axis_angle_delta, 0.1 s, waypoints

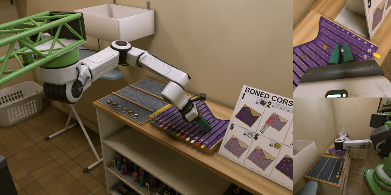R 637 -473 66, 25 -64 -73, -93 -36 0, 15. Base. Camera -361 -617 752, 81 34 -48, 38 -93 -3

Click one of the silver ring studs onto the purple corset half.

position: 0.0 -0.2 -0.8; rotation: 0.89 0.46 0.08 0.4; gripper: 0.0
base: 0.0 0.0 0.0
